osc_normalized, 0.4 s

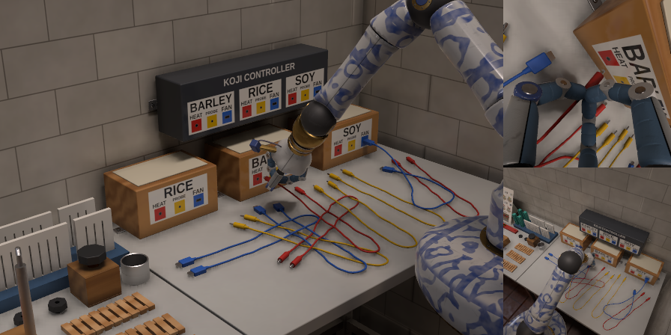R 666 46 859, 62 -7 -78, 30 -90 32, 1, tips 0 -10 133, 5 3 130, -7 7 132. Base. Camera -500 1107 1548, 70 -60 -38, -65 -76 -1

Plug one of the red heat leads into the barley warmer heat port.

[0.065, 0.008, -0.075, -0.004, -0.005, 0.013, 1.00, 0.000, 0.005, -0.001, -0.002, -0.002, 0.001, 0.004, -0.002, -0.001, 0.000, 0.000, 0.000]
